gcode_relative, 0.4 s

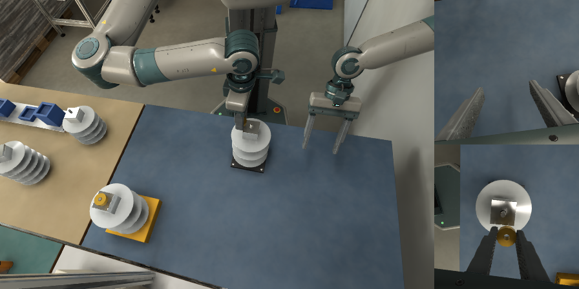R 508 -83 261, 0 -1 -100, 95 -30 0, 32. L 572 159 180, 48 -13 -87, -25 -97 0, 80. Camera 909 -105 875, -47 -8 -88, 2 100 -10

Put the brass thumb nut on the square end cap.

T1 G91 G1 X-0.6 Y14.6 Z-2.6 A0.2 B-0.2 C1.1 S0.0
T2 G91 G1 X0.0 Y0.4 Z0.0
